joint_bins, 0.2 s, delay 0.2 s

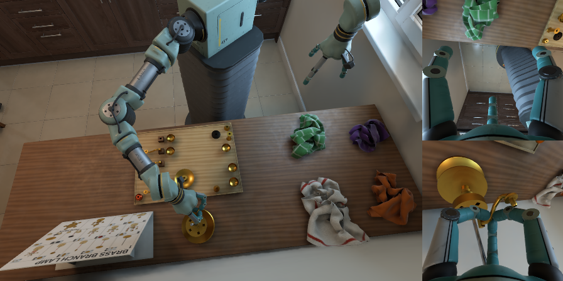R joints 62 77 -70 76 -97 61 119, 539 -558 180, 49 18 -85, 66 56 50, 6, tips 0 -13 131, 8 5 132, -9 5 131. L joints 110 29 -88 99 -113 121 -59, 471 113 397, 0 0 -100, 0 -100 0, 142, tips 0 82 147, 71 -41 147, -71 -41 147. Torso joints 467. Base. Camera 623 -553 1010, -31 25 -92, 66 75 -2

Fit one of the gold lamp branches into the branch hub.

123 127 131 123 140 128 115 0 128 128 128 128 128 128 128 128 128 128 128 128 128 128 128 128 255 128 128 128 128 128 128 128 128 128 128 128 128 128
